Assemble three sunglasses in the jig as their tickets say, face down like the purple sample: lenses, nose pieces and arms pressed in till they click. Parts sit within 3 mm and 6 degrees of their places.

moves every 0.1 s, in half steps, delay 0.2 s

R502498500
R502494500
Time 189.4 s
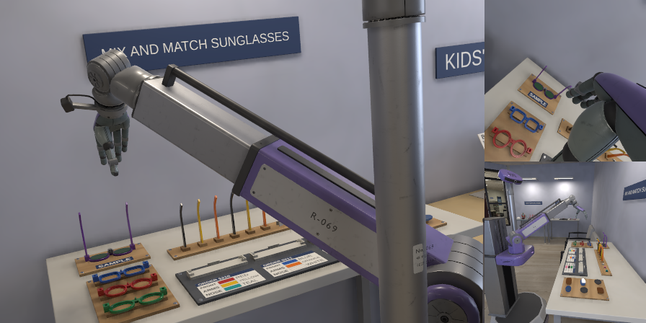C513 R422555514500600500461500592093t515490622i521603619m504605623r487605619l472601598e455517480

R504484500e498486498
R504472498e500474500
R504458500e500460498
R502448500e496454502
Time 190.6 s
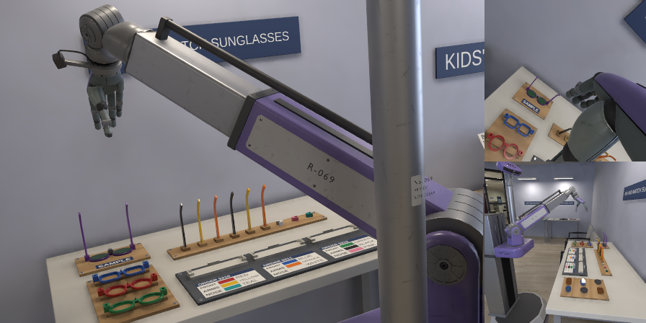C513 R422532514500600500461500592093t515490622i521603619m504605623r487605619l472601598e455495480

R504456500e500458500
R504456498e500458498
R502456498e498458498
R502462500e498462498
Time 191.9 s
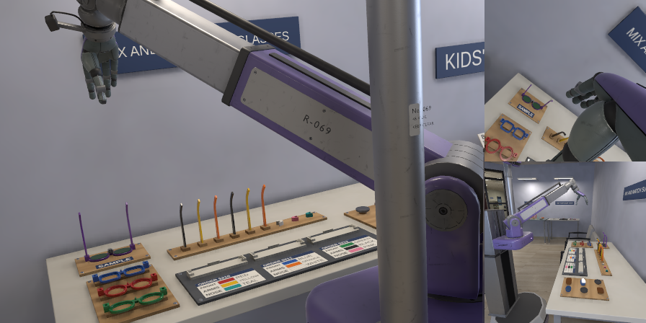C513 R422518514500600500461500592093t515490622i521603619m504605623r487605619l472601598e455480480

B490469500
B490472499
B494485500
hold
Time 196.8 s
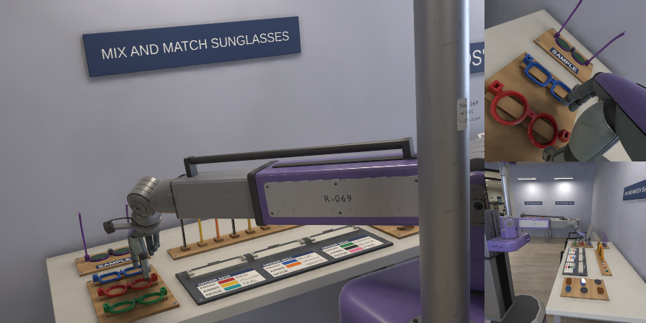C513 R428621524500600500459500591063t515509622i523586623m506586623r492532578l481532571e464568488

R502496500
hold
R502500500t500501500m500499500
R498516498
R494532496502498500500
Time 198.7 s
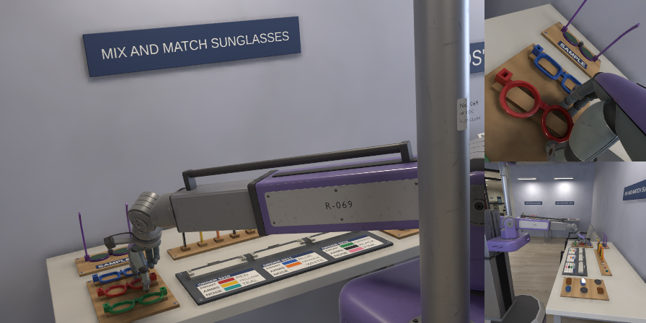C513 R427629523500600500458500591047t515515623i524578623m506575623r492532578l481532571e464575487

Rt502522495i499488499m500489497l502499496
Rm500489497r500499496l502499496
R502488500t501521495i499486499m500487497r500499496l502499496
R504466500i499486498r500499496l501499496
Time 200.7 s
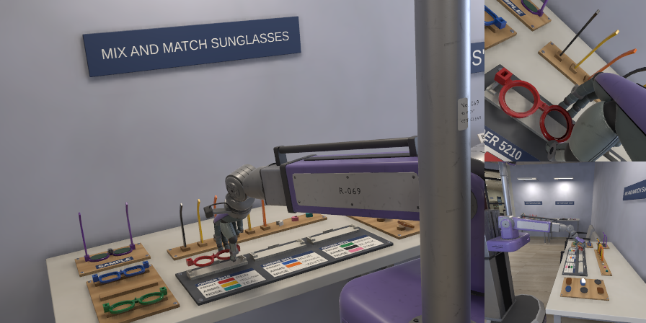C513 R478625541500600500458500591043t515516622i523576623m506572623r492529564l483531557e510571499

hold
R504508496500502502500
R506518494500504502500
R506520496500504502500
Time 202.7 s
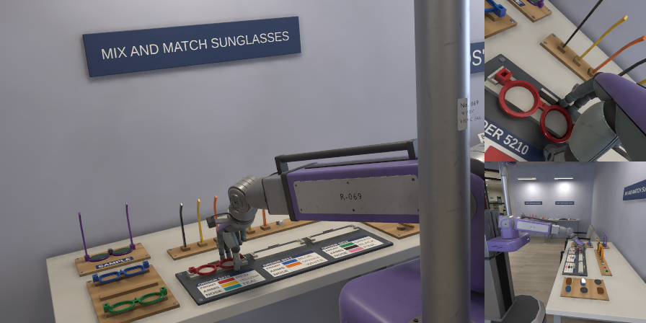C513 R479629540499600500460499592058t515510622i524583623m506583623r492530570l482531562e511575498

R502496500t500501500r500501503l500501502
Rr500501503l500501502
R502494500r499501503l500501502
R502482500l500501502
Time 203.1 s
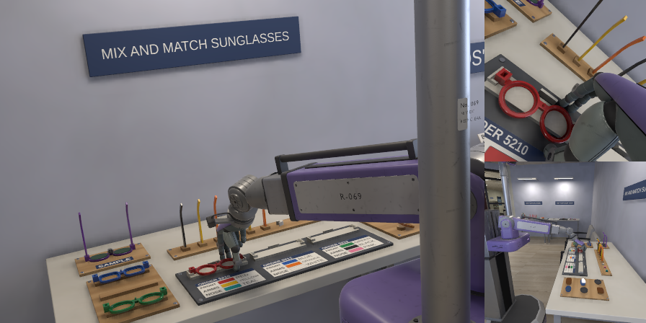C513 R479629541499600500460499592057t515512622i524583623m506583623r492531574l482532566e511575498

R498466500r500500502l500501502
R478456500
R454454500r500500501
R428464500r500500501l501500503
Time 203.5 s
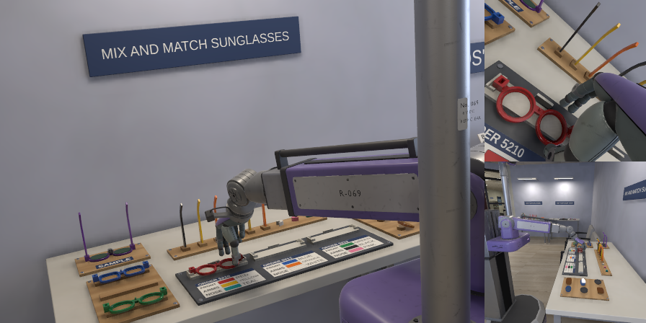C513 R477623541499600500460499592057t515512622i524583623m506583623r491531577l482533568e509570498

R410478501
R402486502500498500500l500500501
R399490504l500500501
R400492502
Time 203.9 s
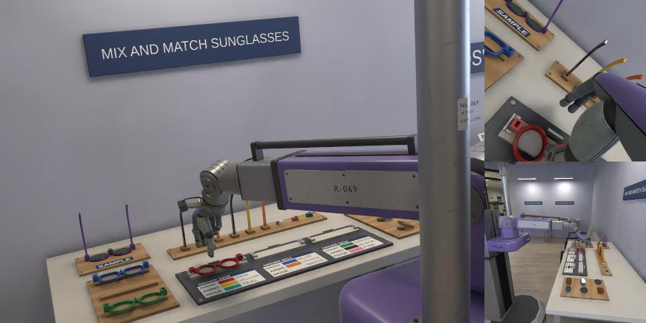C513 R459618541499600500460499592057t515512622i524583623m506583623r491532578l482533570e493566500

R398492502500500500500
R400490502
R400492502502498500500
R408496501
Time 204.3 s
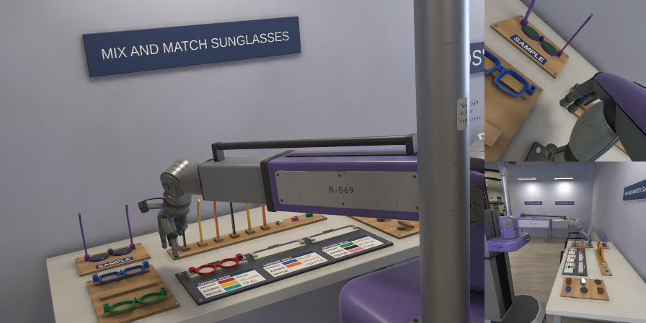C513 R437617542500600500460500592057t515512622i524583623m506583623r491532578l482533570e472565503

R418504499
R442520499
R466532499
R488524501
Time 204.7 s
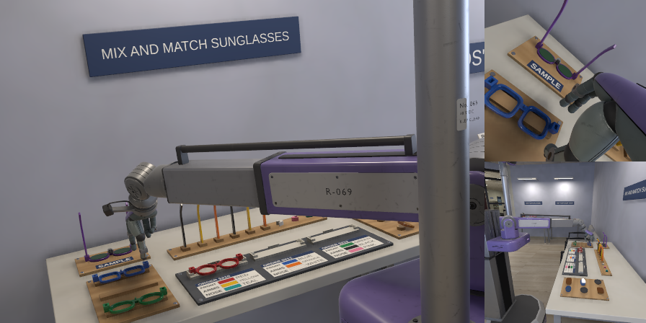C513 R419620542501600501459499591057t515512622i524583623m506583623r491532578l482533570e456566504

R498506500
R502498500500500500500
hold
R504500500t500502500i500499500m500499500
R504514498498500500500t500505500i500496500m500497500l501500500
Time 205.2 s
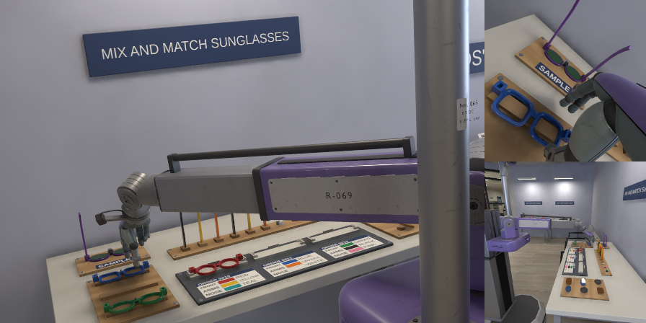C513 R418622543501600501459499591057t515512622i524583623m506583623r491532578l482533570e454569504

R502530498t500501500i500499500m500499500
R502534500
R502526500500500502500l500500501
R502512500
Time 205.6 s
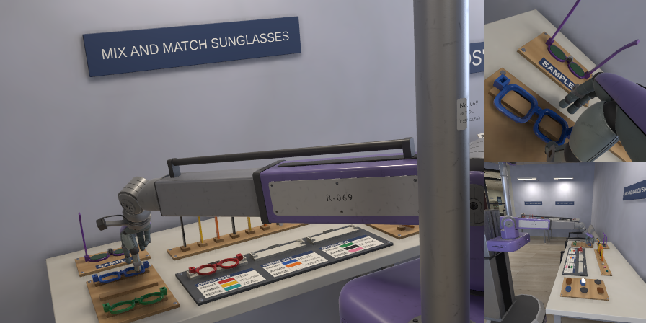C513 R418627542501600500459500591053t515514622i524581623m506582623r491532578l482532570e454574505

hold
R502498498
hold
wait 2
Rt500503500i500496500m500497500
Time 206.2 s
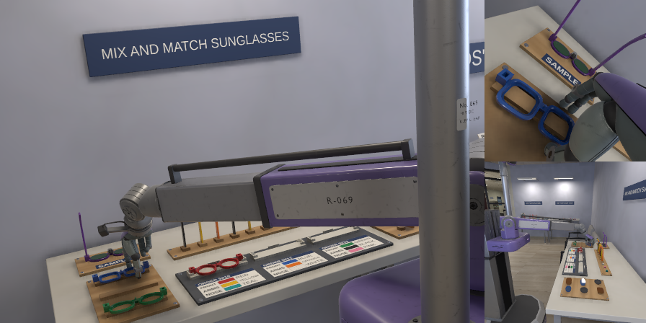C513 R418629542500600500459500591054t515513622i524582623m506582623r491532578l482532570e454575505

Rt500507500i500492500m500493500
Rt500510500i500490500m500490500
Rt500509500i500490500m500490500
Rt500495500i500501500m500495500
Rt501504498i499497499m500498499r500499498l501500499
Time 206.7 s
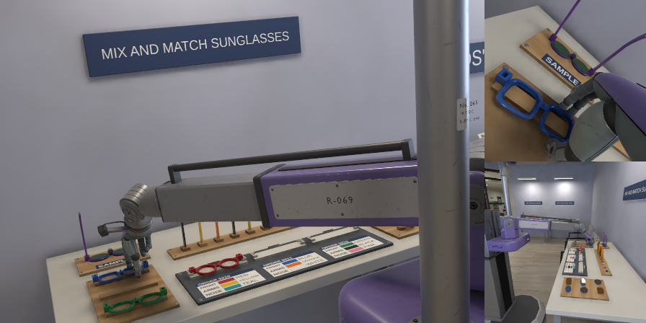C513 R418629542500600500459500591040t515519622i524574623m506574623r491532578l482532571e454575505

Rt501515496i499494499m500496498r500499496l501499497
Rt502523494i499489498m500492497l502499496
R504486500t501520495r500499496l502499496
R506464500t502521495i499486498m500488497r500499496l502499496
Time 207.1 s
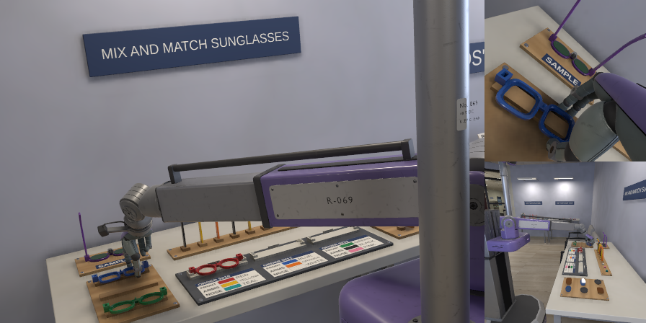C513 R418629542500600500459500591039t515520621i524573623m506573623r492531576l482531568e454575505

R522448502r500499496l501499496
R548444506r500499496l501499496
R577456512t502522494m499489497r500499496l501500497
R597474516i498488498r500499496l501500497
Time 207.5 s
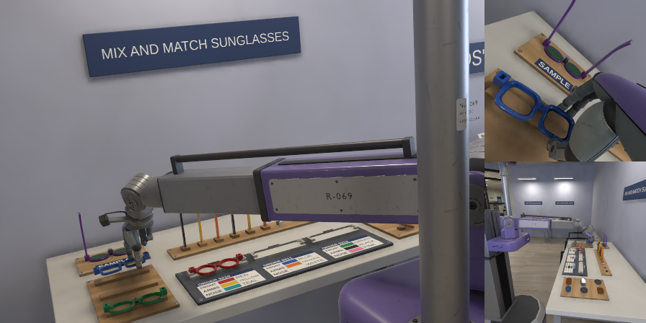C513 R424619543500600500459500591038t515519622i524572623m507572623r492529571l484530561e458568505

R609490519r500499496l500500498
R611496519
R613498517r500500496l500501499
R613496517
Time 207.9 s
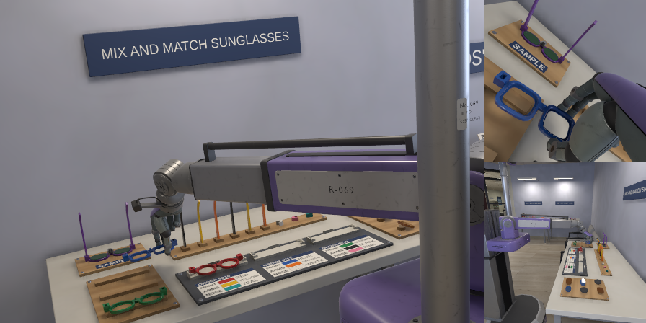C513 R444617547500600500459500591038t515519622i524572623m506572623r492528568l483530559e478565507

R613496519
R611496519r500500497l500500499
R611498519
R611498519
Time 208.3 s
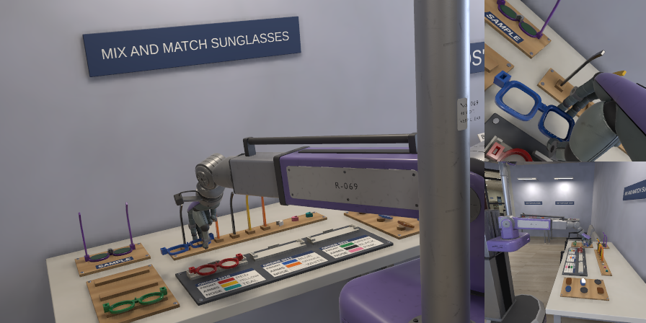C513 R467617550500600500459500591038t515519622i524572623m506572623r492528565l483531557e499565508

R609498517
R611496517
R611496519
R611498519
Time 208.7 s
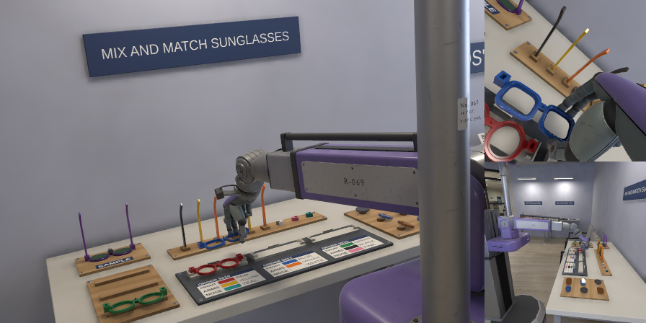C513 R490617554500600500459500591038t515519622i524572623m506572623r492528564l483531556e519565509

R607504517
R599512516
R577526512
R546542508
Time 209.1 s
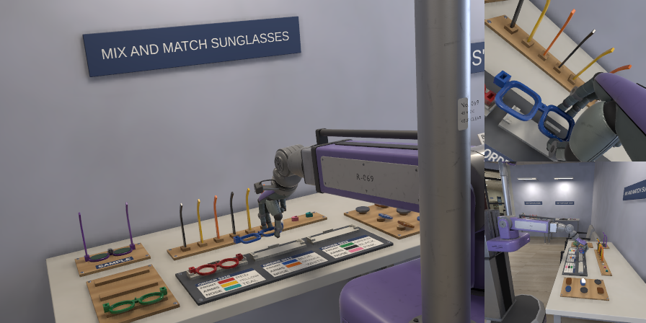C513 R512618558500600500459500591038t515519622i524572623m506572623r492528564l483531556e538566511

R520540504
hold
hold
R502498498
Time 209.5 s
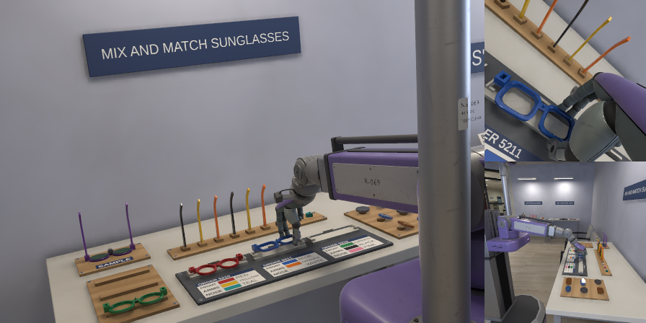C513 R518625559500600500459500591038t515519622i524572623m506572623r492528564l483531556e543571512

hold
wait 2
R500500498498500500500
hold
hold
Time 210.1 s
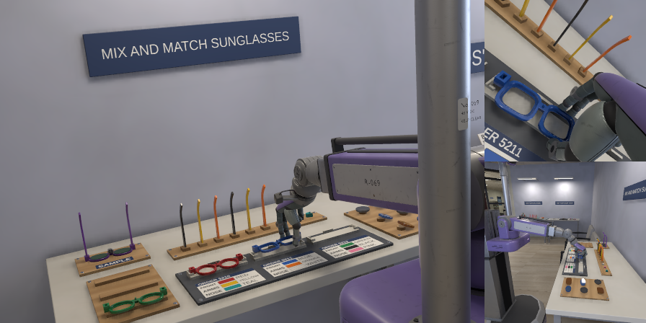C513 R518625558500600499459501591038t515519622i524572623m506572623r492528564l483531556e542571512

R502498500
hold
R502500500500502502500
R502508498502506504500
R504516496502510506500
R504518496
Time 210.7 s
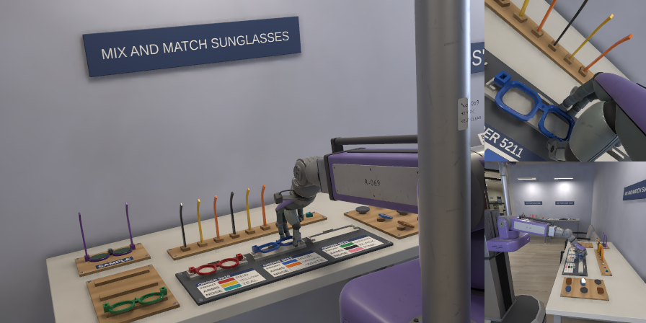C513 R518626558499600499461500592038t515519622i524572623m506572623r492528564l483531556e542572512

R502512498
R502506500
hold
hold
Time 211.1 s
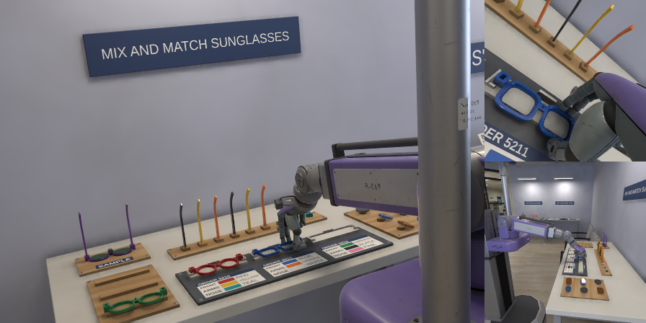C513 R518629558497600500463499593038t515519622i524572623m506572623r492528564l483531556e543575511

hold
Rt501511498i499494499m500495499
Rt500499500i500499500m500499500r500500501
Ri500501500m500501500r500500501
Rr500500499
Rt500500499i500501500m500501500r500500499
Rt500499500i500501500m500501500
Rt500495500i500505500m500505500r500500501l500500501
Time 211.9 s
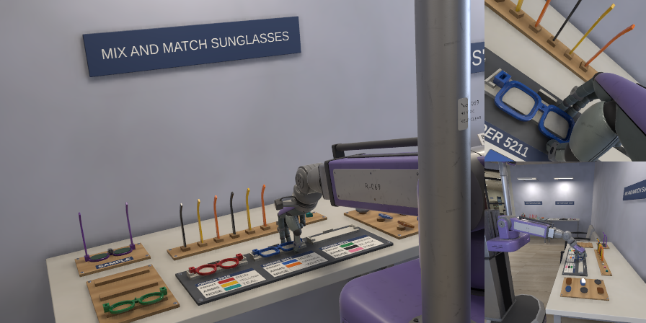C513 R518629558497600500463499593042t515517622i524574623m506574623r492528565l483530556e543575511

Rt500494501i500508500m500509500r499501506l500500505
Rt500497501i500506500m500506500l500499507
Rt500501500r499502509l500501509
R502496500l500501505
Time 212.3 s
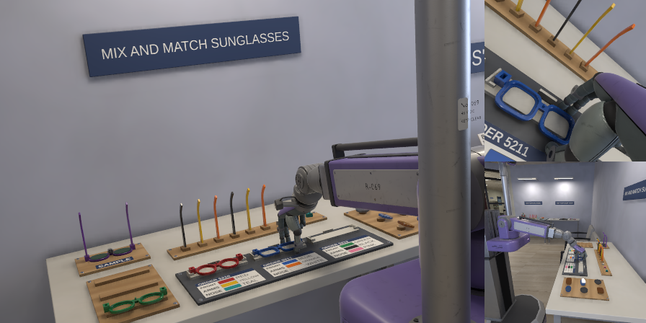C513 R518629558497600500463499593055t515512622i524581623m506582623r492529570l483530561e543575511

Rr500502504l500501503
Rr500501503l500501502
Rl500501505
R500488498
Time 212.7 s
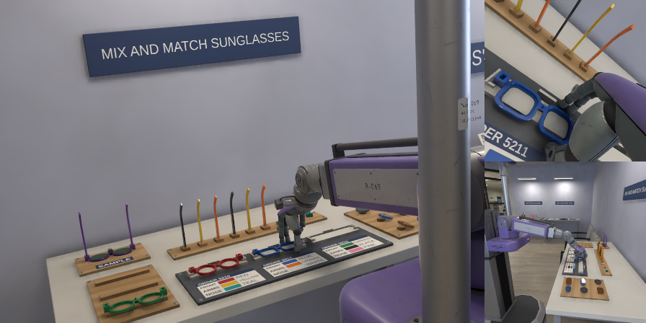C513 R518629558497600500463499593053t515514622i524581623m506582623r491531577l482531567e543574511

R498472498l500501503
R487458489
R468454477
R445462461
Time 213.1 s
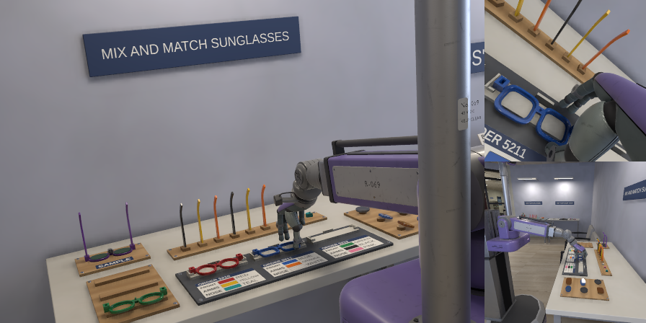C513 R517624557497600500463499593053t515514622i524581623m506582623r491531578l482532570e542571510

R426474448500498500500
R414486441
R411492439500498500500
R411494439500498500500
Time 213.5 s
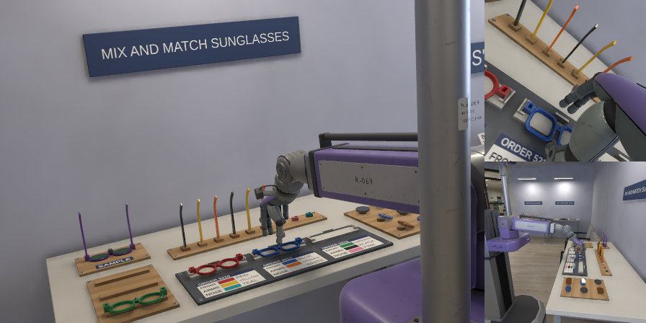C513 R500618546498600500463499593053t515514622i524581623m506582623r491531578l482532570e531566502

R413494439500498500500
R411496439500498500500
R411496439
R412494441500498500500
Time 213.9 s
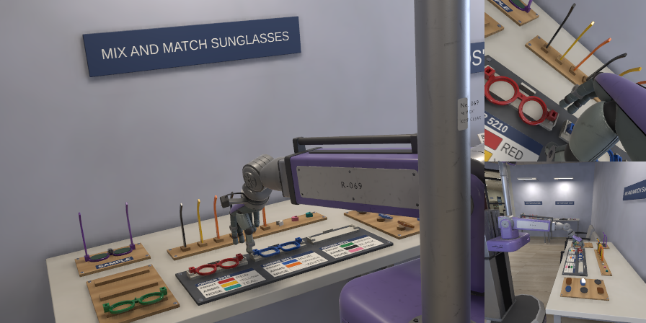C513 R483618535499600501462499592053t515514622i524581623m506582623r491531578l482532570e515565492

R414494441
R413494439498498500500
R413494439498498500500
R412494441
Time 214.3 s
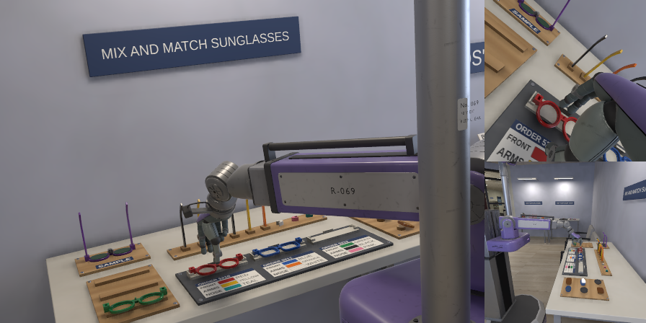C513 R464617523500600501461499592053t515514622i524581623m506582623r491531578l482532570e499565483

R412494441500498500500
R414496441
R422502446500498500500
R439514457
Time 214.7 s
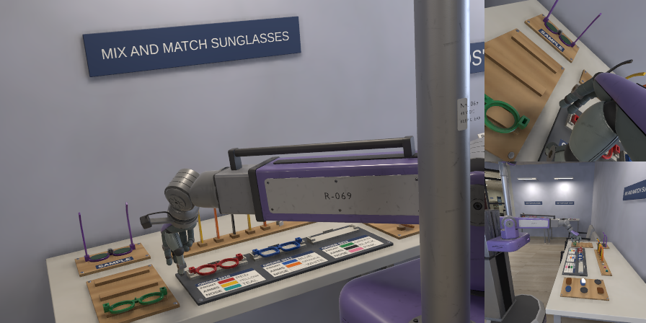C513 R446616510500600501460499592053t515514622i524581623m506582623r491531578l482532570e482564474

R460530471
R479530484
R494516494
hold
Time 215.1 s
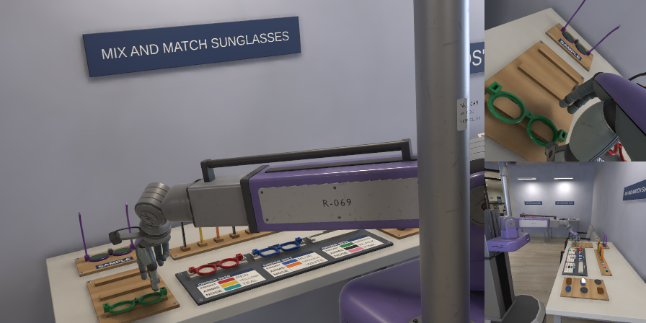C513 R436621504501600501460499592053t515514622i524581623m506582623r491531578l482532570e473568469

hold
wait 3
R502498502
hold
hold
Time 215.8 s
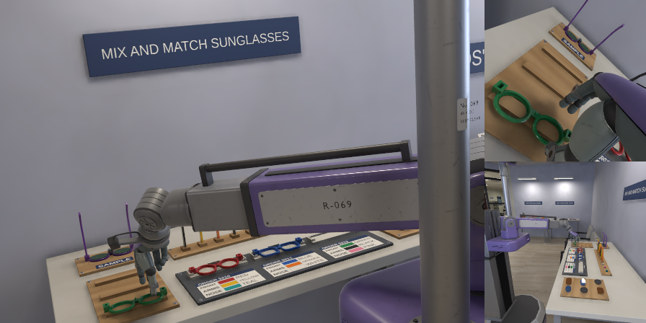C513 R436622504500600501460500591053t515514622i524581623m506582623r491531578l482532570e473569469

hold
R502514498500498500500i500499500m500499500
R502530498t501505500m500497500r500500499
R502534500t500501500i500501500m500499500
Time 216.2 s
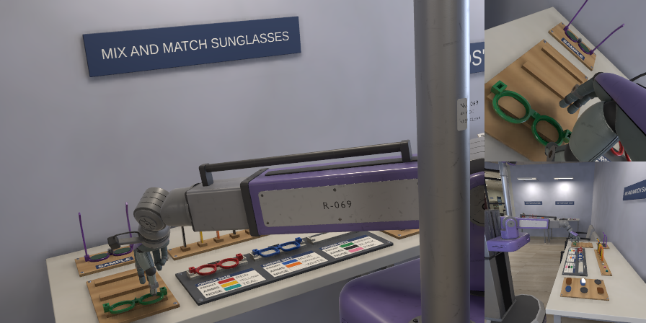C513 R435623504500600501459500591053t515514622i524581623m506581623r491531578l482532570e473570469

R502528500t500502500i500501500m500498500
R502514500t500498500i500500499m500501500
Ri500499500
hold
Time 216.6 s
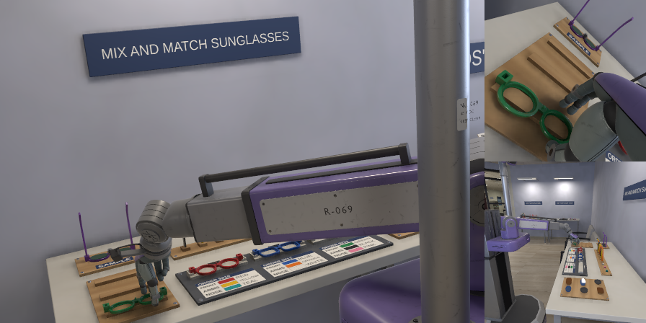C513 R435629504500600501459500591050t515516622i524581623m506580623r491532578l482532570e473575469

hold
Rt500502500i500496500m500496500
Rt500506500i500492500m500492500
Rt500509500i500490500m500490500
Rt500509500i500494500m500495500
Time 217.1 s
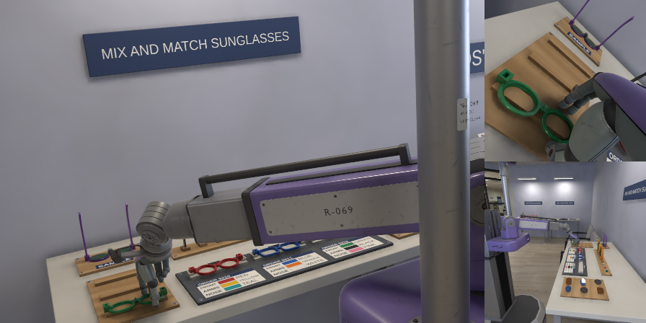C513 R435629504500600501459500591045t515517622i524577623m506577623r491532578l482532570e473575469

Rt500499500i500496500m500494500
Rt501503499i499494499m500496499
Rt501512496i499490498m500492497r500499496l501499497
Rt502522493i499489497m500491496l501499496
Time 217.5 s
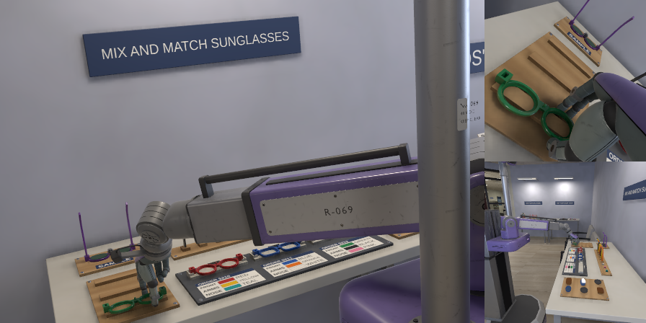C513 R435629504500600501459500591038t515518622i524571623m506571623r491532578l482532570e473575469

R504486500t502522494i499490498r500499496l502499496
R506464502t502523494i499487498m499489497r500499496l502500496
R521448512i498486498r500499496l501500496
R546446528r500499496l501499496
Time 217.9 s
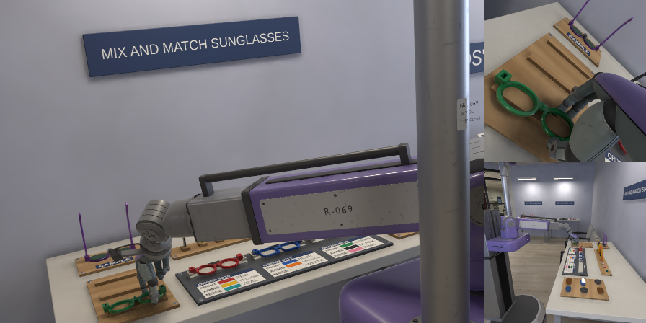C513 R436624504500600501459500591035t515520621i524570623m506570623r492530573l484531564e473572469

R571458542r500499496l500499496
R588478553r500499496l500500497
R598492558r500499496l500500498
R599496560r500499496l500501498
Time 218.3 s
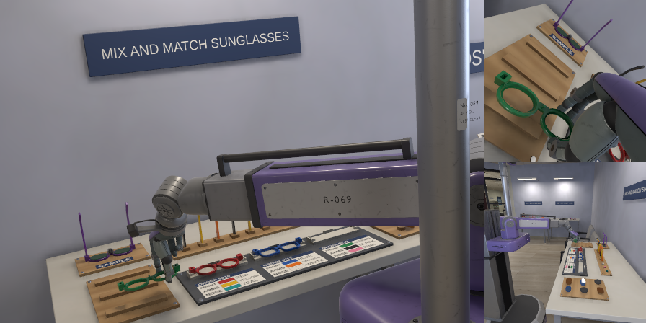C513 R449618512500600500459500591035t515520622i524570623m506569623r492529569l483530560e485565475

R600498558500500500500
R600498558r500500496
R599498562
R595496566
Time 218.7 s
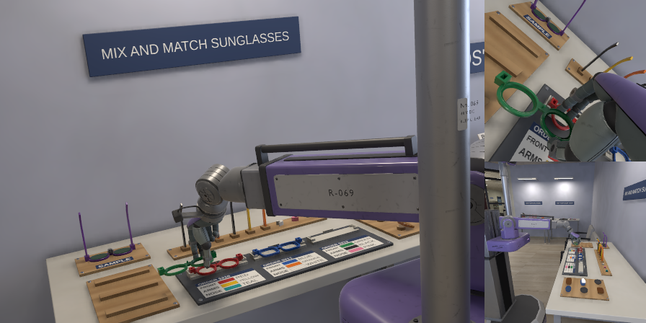C513 R469617524500600500458500591035t515520622i524570623m506569623r492528566l483531557e504565484

R593498570
R591498571
R593498572
R595496568502500500500
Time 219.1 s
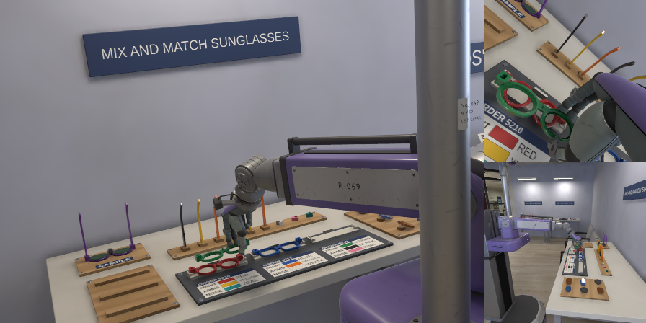C513 R489617538500600500458500591035t515520622i524570623m506569623r492528565l483531557e520565495

R599496562
R604498559
R606498553
R607498547
